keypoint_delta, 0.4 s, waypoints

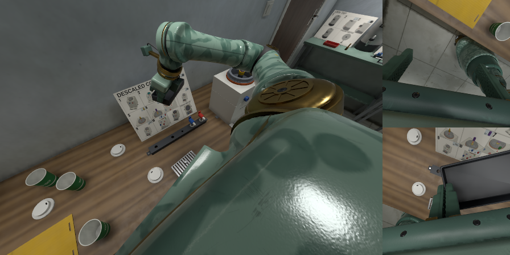R -112 315 369, -36 92 14, 35 0 94, 2. L -455 323 -248, 0 100 1, 61 0 79, 110. Base. Camera 671, 0 80 60, 100 0 0

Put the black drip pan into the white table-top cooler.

R501500498500500505497500497 L500499501501501498501501498 B478425396
